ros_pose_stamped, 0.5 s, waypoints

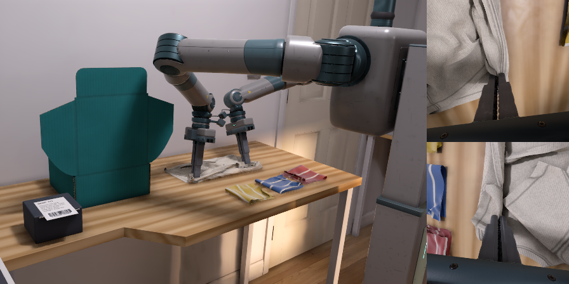R 519 -24 27, -40 7 -92, 90 -17 -40, 2. L 543 239 27, -13 21 -97, -97 17 17, 4. Base. Camera -434 1235 547, 64 -71 -27, -73 -68 6
right_pose: {position: {x: 0.5195, y: -0.0243, z: 0.0269}, orientation: {x: -0.755, y: -0.623, z: 0.134, w: 0.156}}
right_gripper: {position: 0.0025}
left_pose: {position: {x: 0.5426, y: 0.2392, z: 0.0271}, orientation: {x: -0.633, y: 0.764, z: 0.125, w: 0.017}}
left_gripper: {position: 0.0039}
base: {forward: 0.0000, left: 0.0000, turn_left: 0.000}

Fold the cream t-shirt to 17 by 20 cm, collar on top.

right_pose: {position: {x: 0.5324, y: -0.0260, z: 0.0274}, orientation: {x: -0.754, y: -0.623, z: 0.135, w: 0.157}}
right_gripper: {position: 0.0000}
left_pose: {position: {x: 0.5414, y: 0.2396, z: 0.0248}, orientation: {x: -0.634, y: 0.763, z: 0.125, w: 0.017}}
left_gripper: {position: 0.0021}
